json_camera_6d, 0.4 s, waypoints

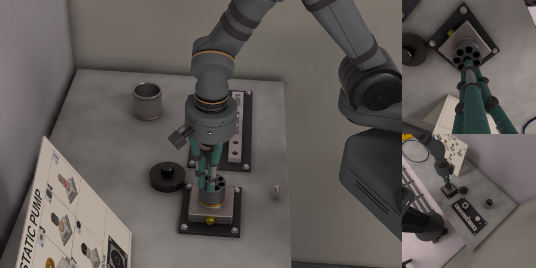R 14 101 1386, -3 79 61, 100 5 -3, 10. Camera 1880, 3 -79 -62
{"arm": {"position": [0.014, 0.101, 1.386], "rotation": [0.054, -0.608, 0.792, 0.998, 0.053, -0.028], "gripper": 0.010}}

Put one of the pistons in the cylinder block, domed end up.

{"arm": {"position": [0.014, 0.101, 1.386], "rotation": [0.054, -0.608, 0.792, 0.998, 0.053, -0.028], "gripper": 0.026}}
